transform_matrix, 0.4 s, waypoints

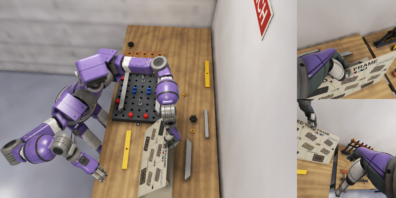R 346 -381 367, 0 0 -100, 100 0 0, 96, tips 15 -12 123, 21 106 124, 4 106 125, -13 107 122. L 568 -76 250, -28 -54 -80, -80 -34 51, 0, tips 15 -38 124, 24 -51 125, 7 -52 125, -10 -40 65. Base. Camera 789 -617 1529, -29 49 -82, 88 48 -2
right matrix: -0.001 1.000 -0.003 0.346 1.000 0.001 0.000 -0.381 0.000 -0.003 -1.000 0.367; gripper: 0.096; thumb: 0.015 -0.012 0.123; index: 0.021 0.106 0.124; middle: 0.004 0.106 0.125; ring: -0.013 0.107 0.122
left matrix: 0.538 -0.795 -0.280 0.568 -0.775 -0.335 -0.536 -0.076 0.332 0.505 -0.797 0.250; gripper: 0.000; thumb: 0.015 -0.038 0.124; index: 0.024 -0.051 0.125; middle: 0.007 -0.052 0.125; ring: -0.010 -0.040 0.065
base: 0.000 0.000 0.000

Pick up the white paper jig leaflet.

right matrix: 0.000 1.000 0.000 0.346 1.000 0.000 0.000 -0.381 0.000 0.000 -1.000 0.367
left matrix: 0.526 -0.803 -0.282 0.568 -0.782 -0.325 -0.533 -0.077 0.336 0.500 -0.798 0.287; thumb: 0.019 -0.071 0.107; index: 0.020 -0.037 0.118; middle: 0.004 -0.036 0.116; ring: -0.010 -0.040 0.061
base: -0.001 0.000 0.001
